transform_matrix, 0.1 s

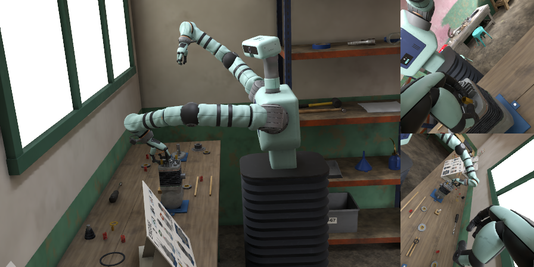R 440 -439 550, 9 -2 -100, 34 94 1, 12, tips 14 22 91, 14 57 92, 6 36 63. L 503 151 220, 0 1 -100, 100 1 0, 4, tips 15 -28 91, 15 -54 92, 5 -36 62. Base. Camera 191 1995 886, 7 -96 -28, -100 -5 -7
right matrix: -0.937 0.339 0.088 0.440 0.339 0.941 -0.025 -0.439 -0.091 0.006 -0.996 0.550; gripper: 0.012; thumb: 0.014 0.022 0.091; index: 0.014 0.057 0.092; middle: 0.006 0.036 0.063
left matrix: -0.013 1.000 0.000 0.503 1.000 0.013 0.005 0.151 0.005 0.000 -1.000 0.220; gripper: 0.004; thumb: 0.015 -0.028 0.091; index: 0.015 -0.054 0.092; middle: 0.005 -0.036 0.062
base: 0.000 0.000 0.000

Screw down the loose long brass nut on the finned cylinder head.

right matrix: -0.937 0.339 0.088 0.440 0.338 0.941 -0.025 -0.439 -0.091 0.006 -0.996 0.551; thumb: 0.015 0.021 0.090; middle: 0.006 0.036 0.062
left matrix: -0.012 1.000 0.001 0.503 1.000 0.012 0.004 0.152 0.004 0.001 -1.000 0.219; gripper: 0.000; thumb: 0.016 -0.033 0.088; index: 0.017 -0.046 0.089; middle: 0.005 -0.036 0.061
